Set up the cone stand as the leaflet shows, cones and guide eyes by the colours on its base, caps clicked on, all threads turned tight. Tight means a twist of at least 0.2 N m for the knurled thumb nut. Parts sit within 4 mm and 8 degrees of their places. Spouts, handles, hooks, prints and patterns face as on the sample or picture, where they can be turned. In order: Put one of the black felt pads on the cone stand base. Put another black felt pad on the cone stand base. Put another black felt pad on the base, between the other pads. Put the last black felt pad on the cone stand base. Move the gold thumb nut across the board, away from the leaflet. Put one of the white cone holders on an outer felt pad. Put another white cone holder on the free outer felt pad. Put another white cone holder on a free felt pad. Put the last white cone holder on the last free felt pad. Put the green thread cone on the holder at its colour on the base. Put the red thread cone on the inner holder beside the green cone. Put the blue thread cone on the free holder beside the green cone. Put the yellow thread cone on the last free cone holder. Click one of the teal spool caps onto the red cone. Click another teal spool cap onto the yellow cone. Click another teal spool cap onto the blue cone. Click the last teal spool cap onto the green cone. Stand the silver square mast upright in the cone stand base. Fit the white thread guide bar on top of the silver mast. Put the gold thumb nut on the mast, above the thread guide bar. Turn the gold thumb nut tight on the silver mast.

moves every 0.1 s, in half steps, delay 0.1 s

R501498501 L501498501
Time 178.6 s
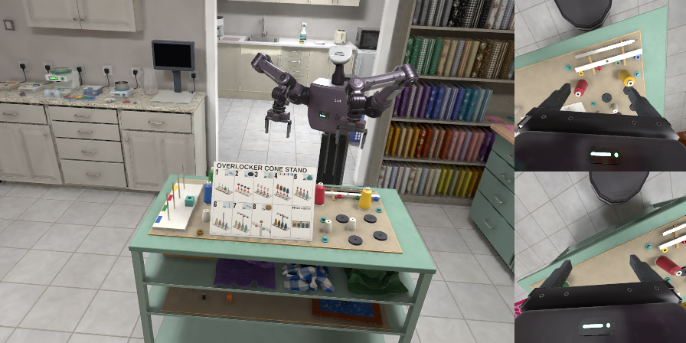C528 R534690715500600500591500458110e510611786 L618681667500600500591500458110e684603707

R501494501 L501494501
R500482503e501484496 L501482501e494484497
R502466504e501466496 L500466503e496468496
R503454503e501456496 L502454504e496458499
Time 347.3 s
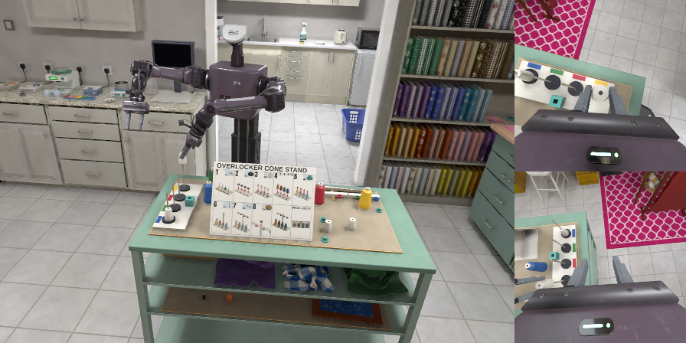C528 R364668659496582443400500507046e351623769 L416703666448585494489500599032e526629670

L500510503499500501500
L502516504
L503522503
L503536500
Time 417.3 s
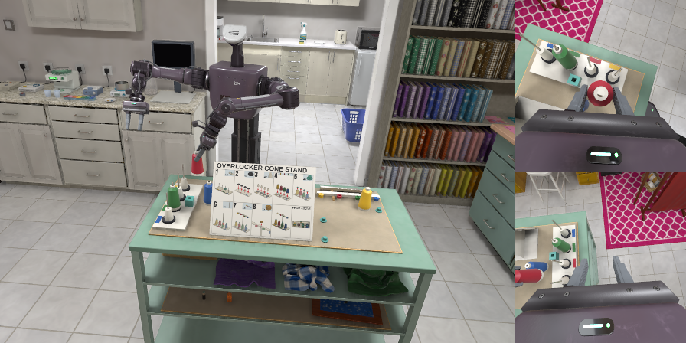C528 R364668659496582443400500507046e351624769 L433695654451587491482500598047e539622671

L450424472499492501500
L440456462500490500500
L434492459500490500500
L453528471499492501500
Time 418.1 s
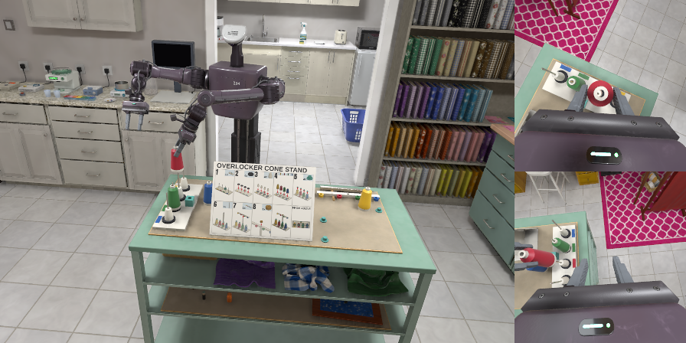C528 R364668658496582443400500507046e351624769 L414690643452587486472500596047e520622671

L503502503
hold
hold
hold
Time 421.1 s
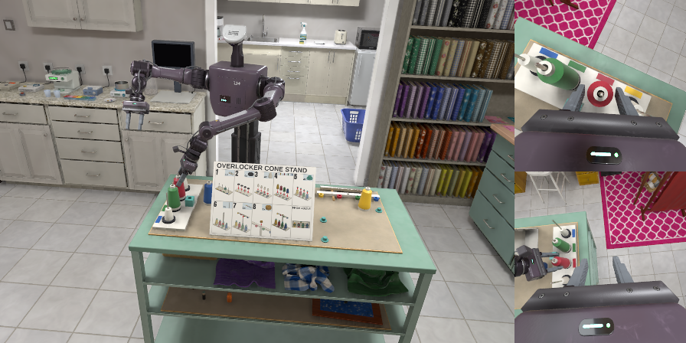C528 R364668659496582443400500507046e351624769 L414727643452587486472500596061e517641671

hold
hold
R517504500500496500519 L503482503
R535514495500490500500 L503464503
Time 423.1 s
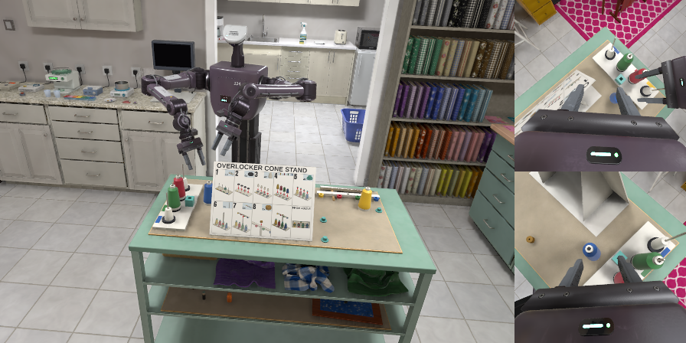C528 R444709644538586467435500424065e373634726 L470675621459584464434500575061e565619680

R562552493500478500500 L593476467499478501500
R534552496500488500500 L593478467499478501500
R511536500500496500500 L588478468499480501500
R500516503 L583478471499480501500
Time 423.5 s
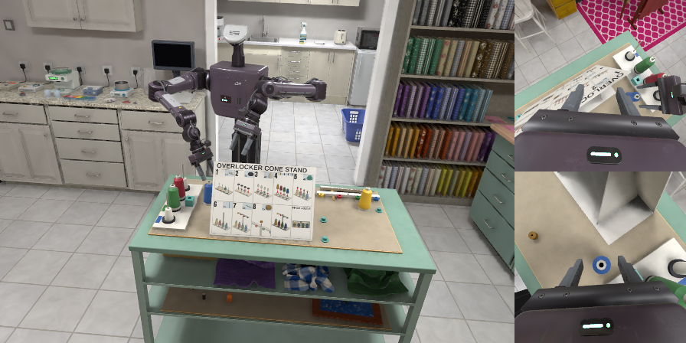C528 R454720642541587472444500417065e381639720 L494670613465583456421500562061e576620687

L560482480497486500500
R497500503 L538490489497492500500
R497498503 L517494494
L503496500500498500500
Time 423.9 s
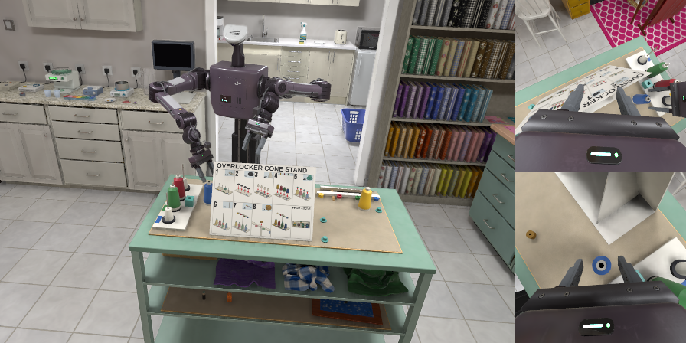C528 R454720642541587472444500417065e381639720 L501668610467582453418500557061e580621690

L497498503
hold
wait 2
L496498504
R496498504
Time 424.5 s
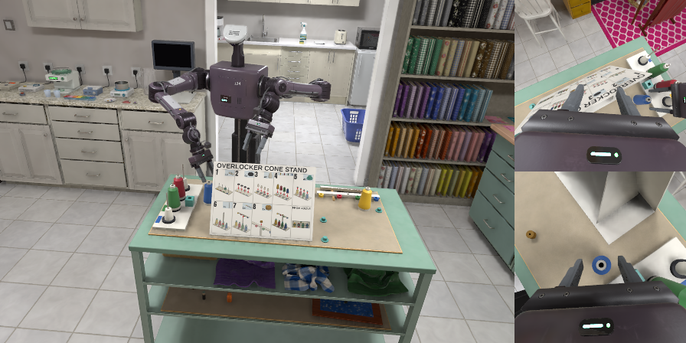C528 R454720642541587472444500417065e381639720 L501668610467582453418500557061e580621690

L496498504
hold
hold
hold
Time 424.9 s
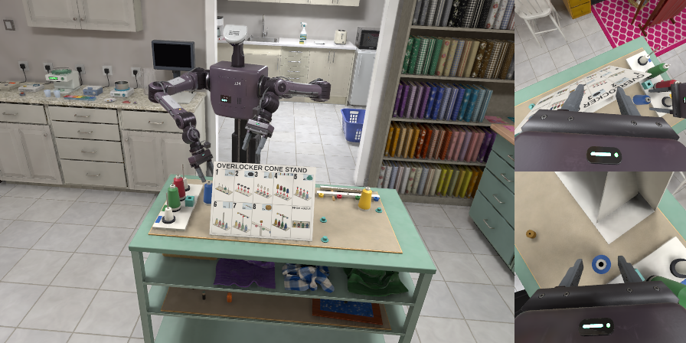C528 R453720643541587472444500417065e381639720 L501668610467582453418500557061e580621690

R499504501
R499512501
R499524504
R499536504
R500544503
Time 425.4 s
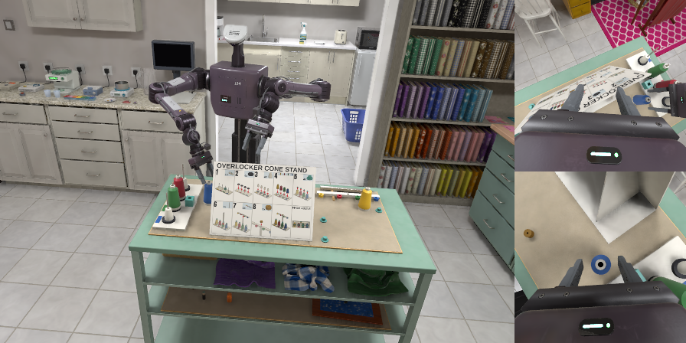C528 R453724642541587472444500417065e381642720 L501668610467582453418500557061e580621690

R499542501
R497532503
R497520503
hold
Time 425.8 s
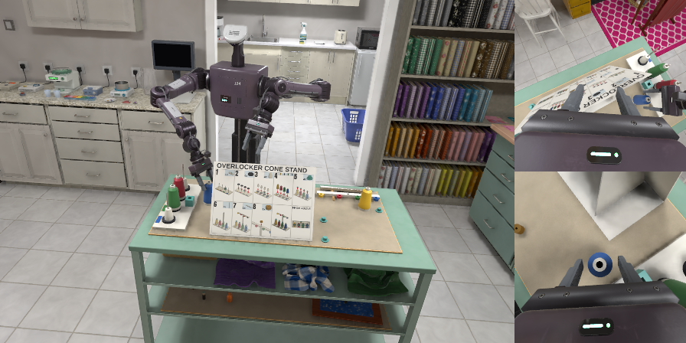C528 R453733642541587472444500417065e383646719 L501668610467582453418500557061e580621690

hold
R500498503500500500476
hold
hold
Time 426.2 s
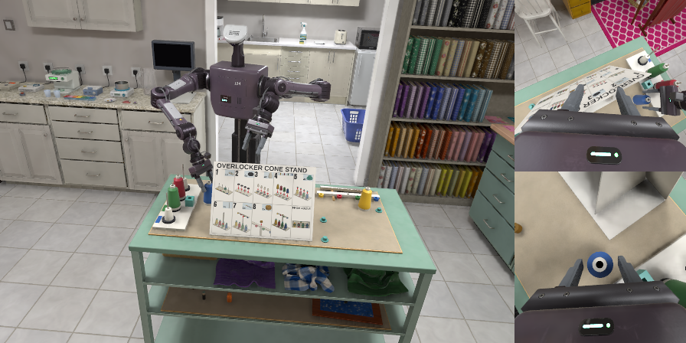C528 R453733642541587472444500417065e383646719 L501668610467582453418500557061e580621690

hold
hold
hold
hold
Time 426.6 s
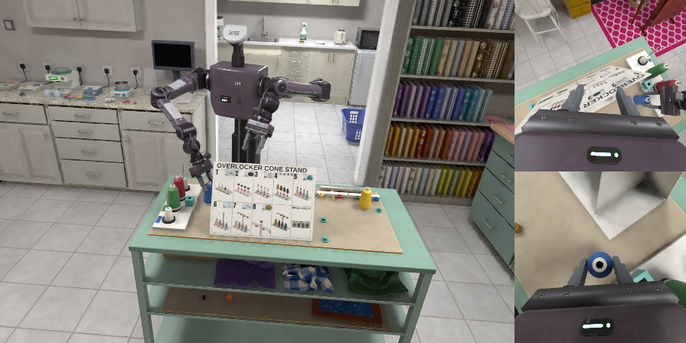C528 R453733642541587472444500417046e383646719 L501668610467582453418500557061e580621690

hold
R497484503
R497470503
R500464503
R500466503
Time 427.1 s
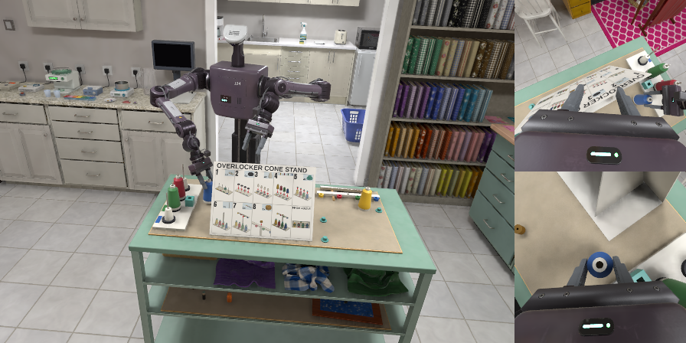C528 R453729642541587472444500417046e382644719 L501668610467582453418500557061e580621690

R499478501
R499492504
hold
hold
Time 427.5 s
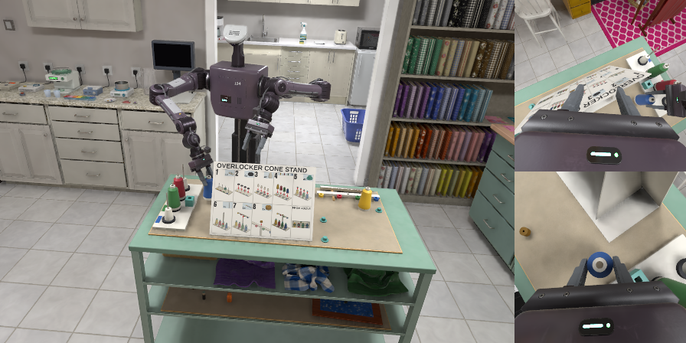C528 R453726642541587472444500417046e382642720 L501668610467582453418500557061e580621690

B500500501
B499501507
B498504520
B496507534
B495509546
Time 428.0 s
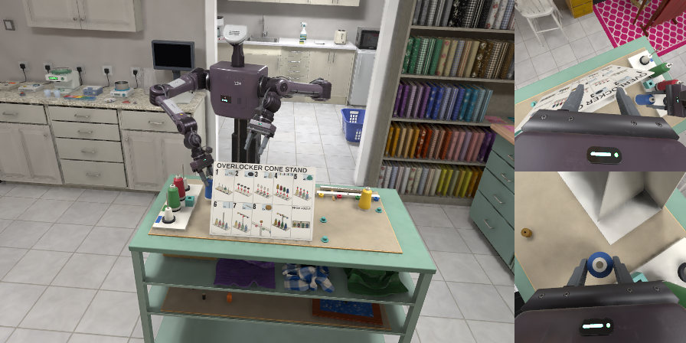C528 R459726641543587474448500415046e387642714 L508668611470582452415500553061e587621696

B493511557
B492513565
B491513569
B491513571
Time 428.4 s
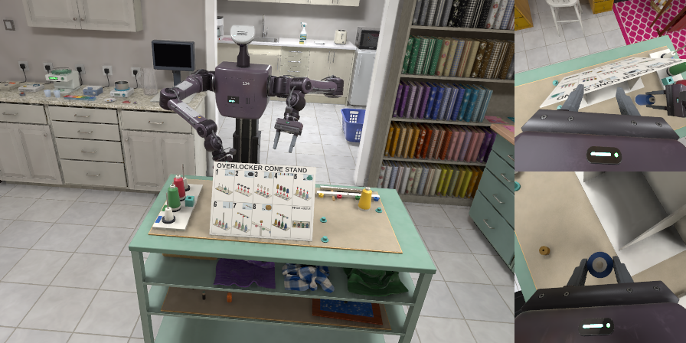C528 R496726642547587483467500406046e407642699 L550668622480582446406500535061e607621719

B492513571
B492513567
B493512561
B494510552
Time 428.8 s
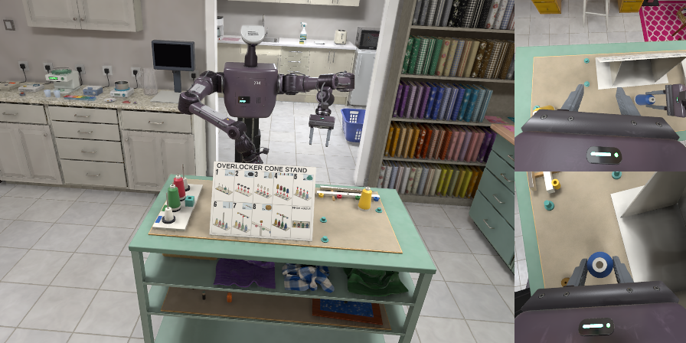C528 R527726648549587492485500401046e432642687 L584668639490582443401500517061e623621748

B495507541
B497505528
B499503514
hold
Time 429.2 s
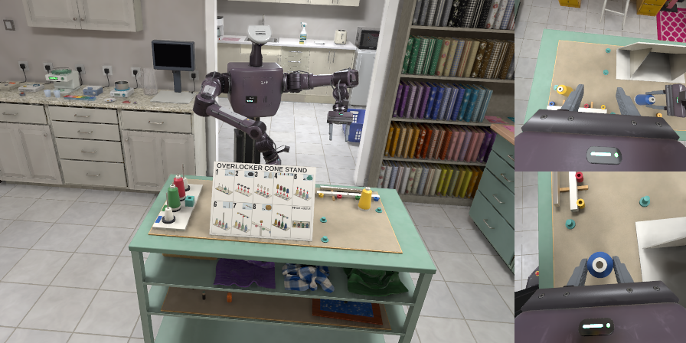C528 R545726655550587498496500400046e444642683 L603668652497582443400500505061e628621761

hold
hold
hold
hold
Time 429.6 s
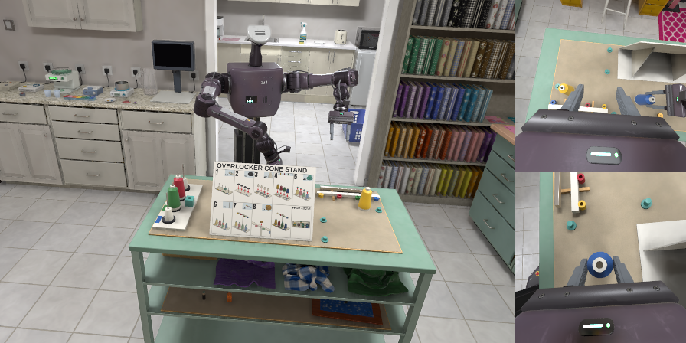C528 R545726654550587498496500400046e444642683 L602668651497582443400500505061e628621761

hold
L496498502
hold
hold
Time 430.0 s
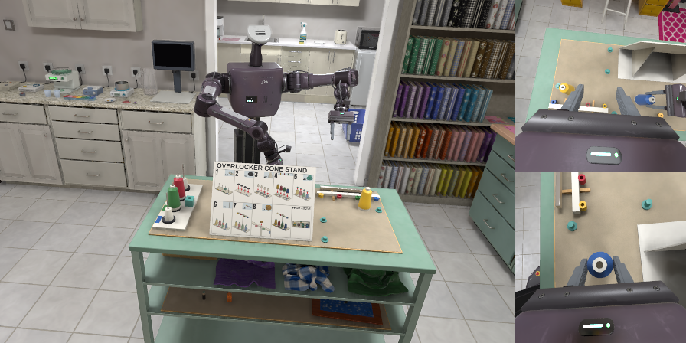C528 R545726655550587498496500400046e444642683 L603668652497582443400500505061e628621761

R494498503
R485494505500504500500
R466488504500510500500
R438478504500518500500
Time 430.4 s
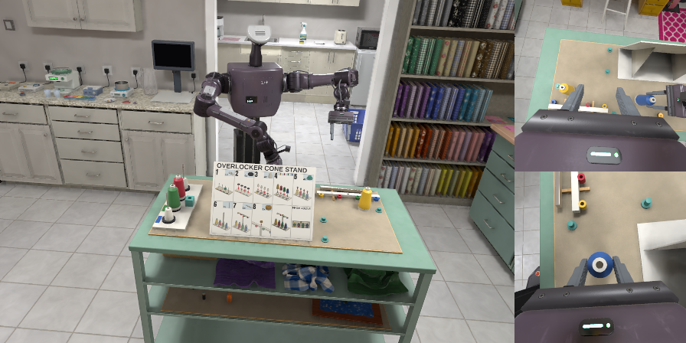C528 R542725655549587496492500400046e440642683 L603668652497582443400500505061e628621761

R414472504500524500500
R401468503500526500500
R400468501500528500500
R401470497500530500500
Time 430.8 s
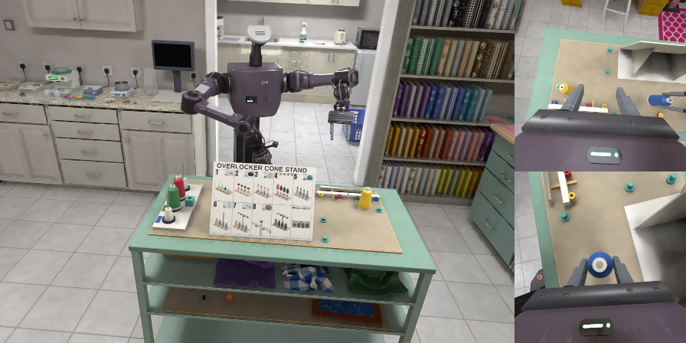C528 R524719655548587488475500403046e419639688 L602668652497582443400500505061e628621761

R402468493500530500500
R401466488500530500500
R398468486500530500500
R399468481500530500500
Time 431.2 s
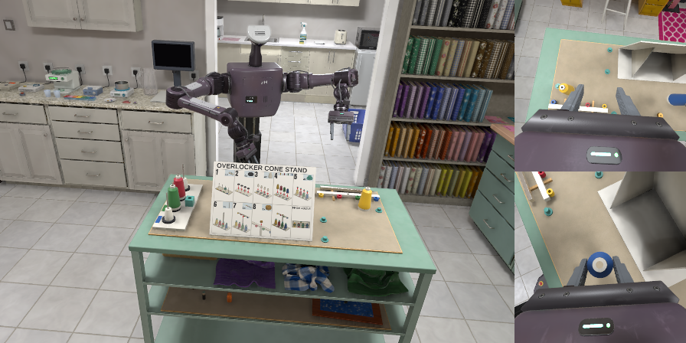C528 R500712652543587475451500413046e402637698 L602668652497582443400500505061e628621761

R400466477500532500500e446484545
R403466474500532500500e456482546
R404466470500532500500
R406466466500532500500
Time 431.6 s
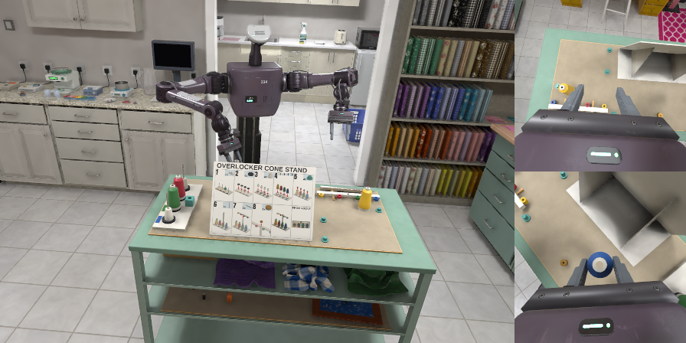C528 R478704646536586465431500428046e390634709 L602668652497582443400500505061e628621761

R407466461500532500500
R407468459501532501500
R408464454500532500500
R411466451500532500500
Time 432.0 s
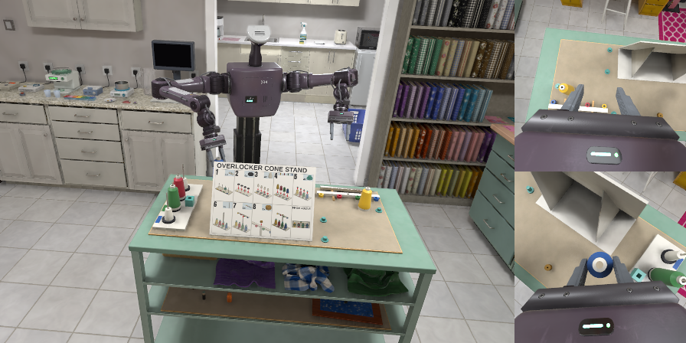C528 R460698637528587459417500444046e385633716 L602668652497582443400500505061e628621761

R414466448500532500500
R417466446499532501500
R419464443499532501500
R422466440499530501500e516484477
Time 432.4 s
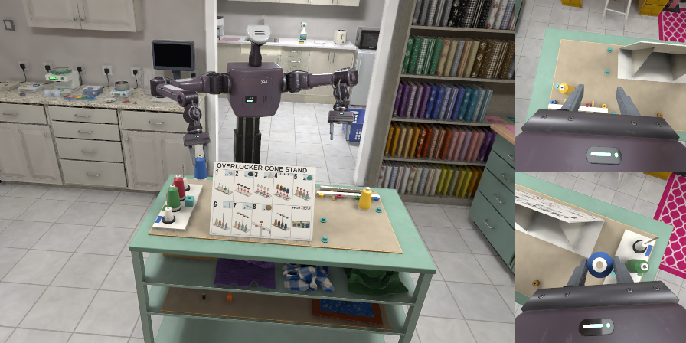C528 R439690623516587453405500469046e385632716 L602668652497582443400500505061e628621761

R423466435500530500500e521480473
R426466433500530500500
R429470432499530501500
R430484431499530501500
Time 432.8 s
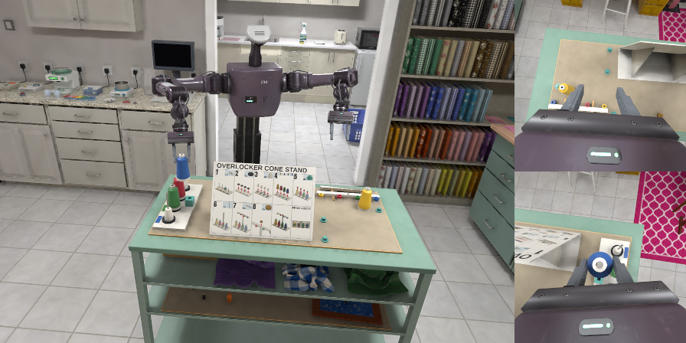C528 R422683607505587450400501491046e390628710 L602668652497582443400500505061e628621761

R436502434499528501500
R456528453499518501500
R478544477499510501500
R493536493
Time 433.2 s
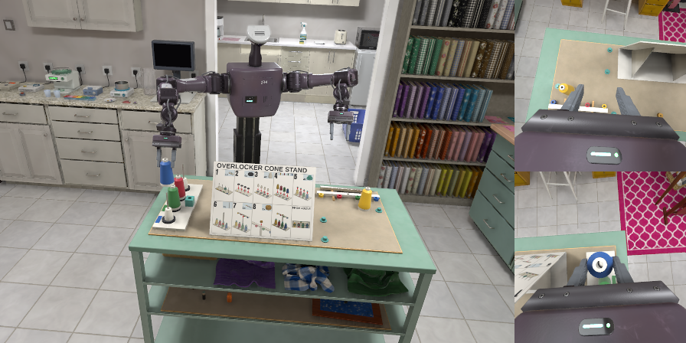C528 R412687597498587450400500506046e396629703 L602668651497582443400500505061e628621761

R499516501
R502506504
hold
hold
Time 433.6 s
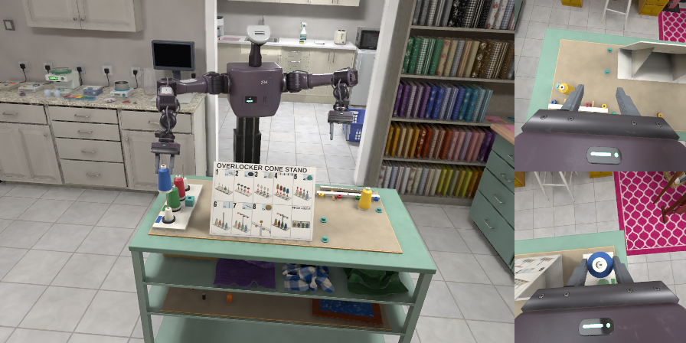C528 R412691596497587450400500507046e396630703 L602668652497582443400500505061e628621761

hold
hold
hold
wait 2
R502498504
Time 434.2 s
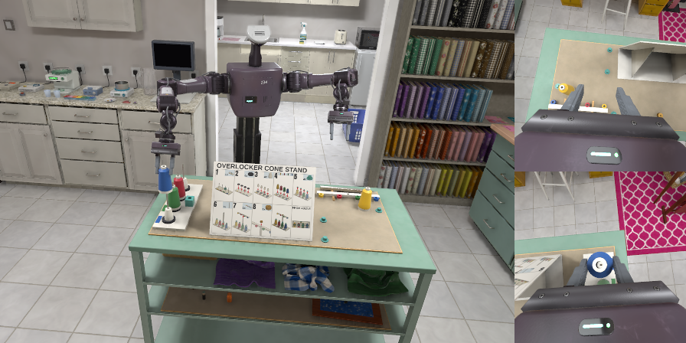C528 R412691596497587450400500507046e396630703 L602668652497582443400500505061e628621761

R504498504
hold
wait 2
R503504503
R507512501
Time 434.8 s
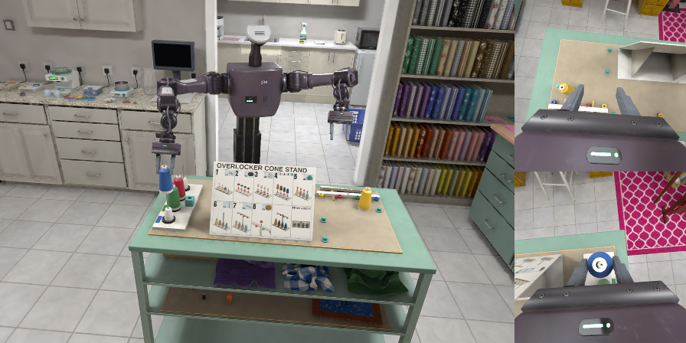C528 R412691596497587450400500507046e396630703 L602668652497582443400500505061e628621761

R504524501
R503536503
R500552503
R499566504
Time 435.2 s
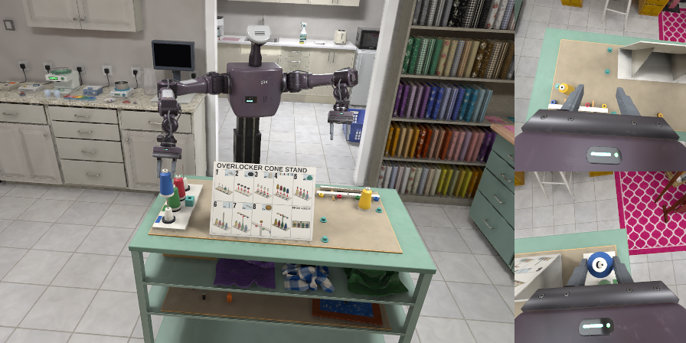C528 R413698596497587450400500507046e396633703 L602668652497582443400500505061e628621761

R500572503
R500572503
R500572503
R502566504
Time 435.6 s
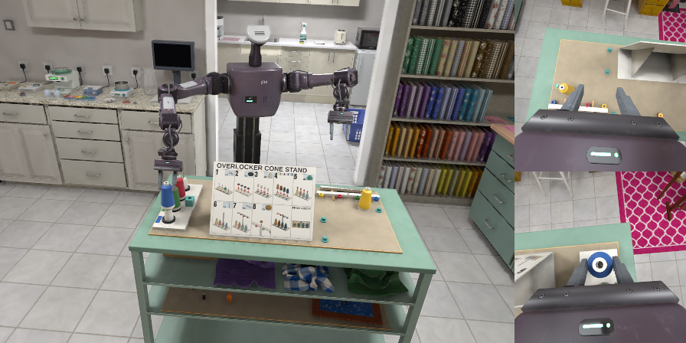C528 R413714596497587450400500507046e397639702 L602668652497582443400500505061e628621761

R502550504
R500532503
R500522503
R502516504500500500515
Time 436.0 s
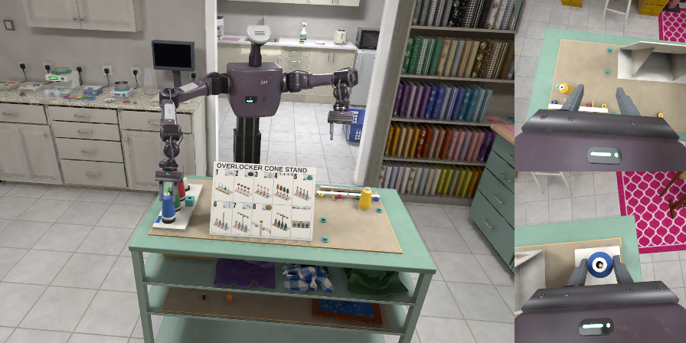C528 R413725596497587450400500506046e399643701 L602668652497582443400500505061e628621761

R500506503e510498493
R500500503
hold
hold
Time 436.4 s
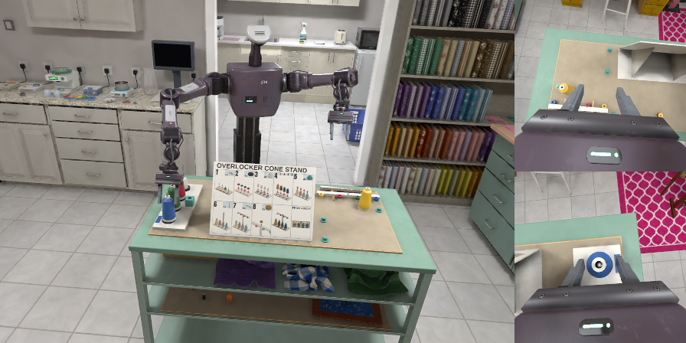C528 R413727596497587450400500506061e399642700 L602668652497582443400500505061e628621761

hold
R500484503 L510510501500496500504
R500464503 L523524497500492500500
R502438504 L541544492503486500500
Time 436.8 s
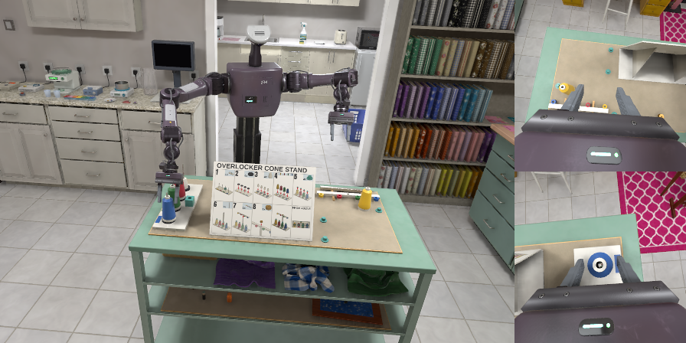C528 R413723596497587450400500506061e398641701 L604670651499582443400500502061e628622761

R507416507500498500500 L555562489504480501500
R527412515500492500500 L562570487504478501500
R547418526497486500500 L565574487503476500500
R560422532497480500500 L566574486503476500500
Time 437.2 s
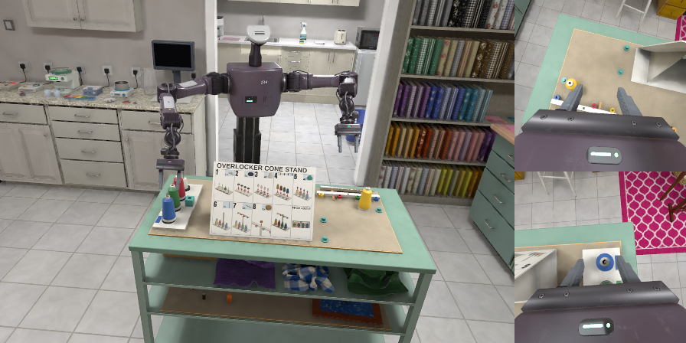C528 R419705599500586449400500501061e394635705 L617686648507584446401500486065e628626758

R563426535497478500500 L568574487503476500500
R566428535496478499500 L566574486503476500500
R567430536497478497500 L565574484503476500500
R569432538499478499500 L563574486503476500500e481516457
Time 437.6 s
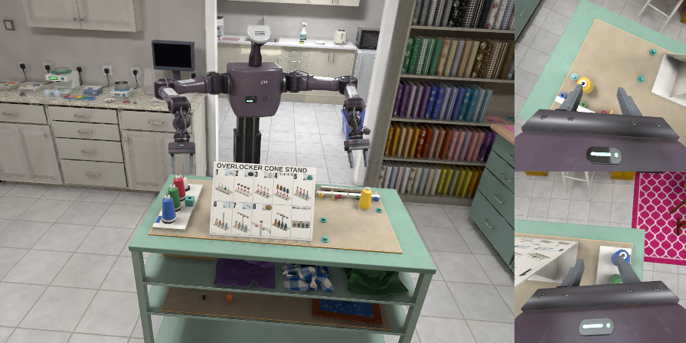C528 R433689606509585447401501484061e391631709 L632703644516586451405500468065e626631752

R573434539497478500500e504478498 L562572487503478500500e480520454
R575440541496476499500e504474498 L545560490501484501500
R579442542497474497500e506480497 L524552498500490500500
R575448543499474499500 L510534501
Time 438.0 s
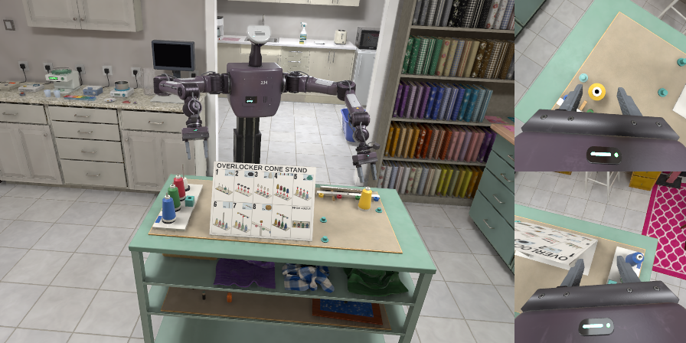C528 R450676615519583448406500466061e391627709 L643717642522587455410500456065e623636746

R570452539497476500500 L501514501
R552464530497484500500 L497502503500500500500
R533476520499490499500 L497500503
R513488510
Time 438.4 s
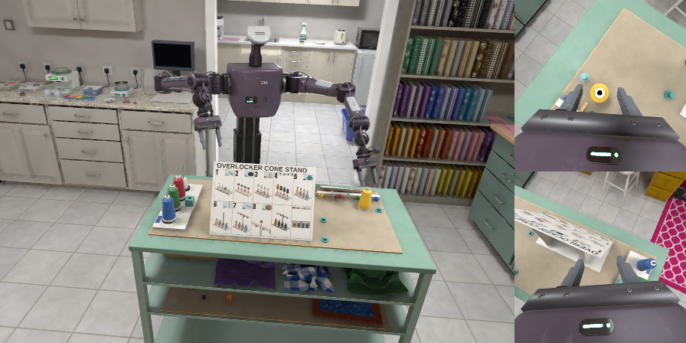C528 R462668622526582449411500454061e392625708 L643720642522587455410500456065e623637745

R503496503
hold
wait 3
R497500503 L500498503
hold
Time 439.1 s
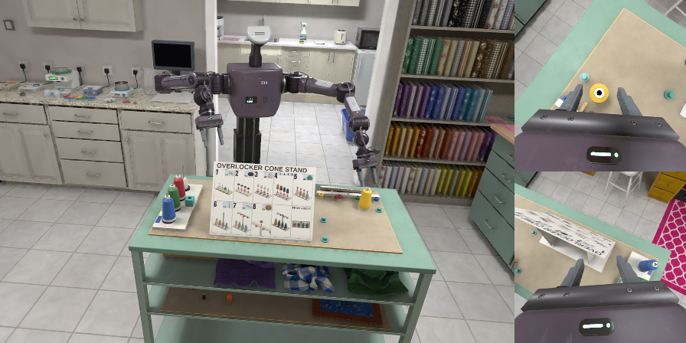C528 R462668621526582449411500454061e392625708 L643720642522587455410500456065e623637745

L500498503
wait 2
L500502503
L500510503
L500524503499500501500
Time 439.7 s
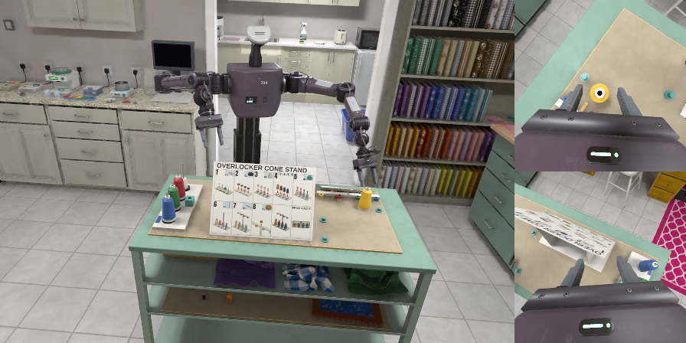C528 R462668621526582449411500454061e392625708 L643720642522587455410500456065e623637745

L500536503
L500542503
L497542503
L497532503
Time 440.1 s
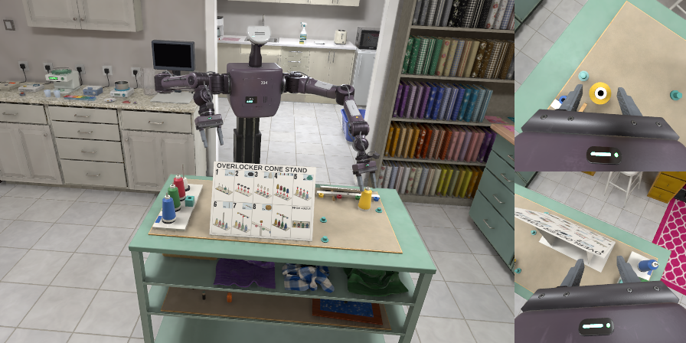C528 R462668621526582449411500454061e392625708 L643729642522587455410499456065e622642743

L497520503
L500508503
hold
hold
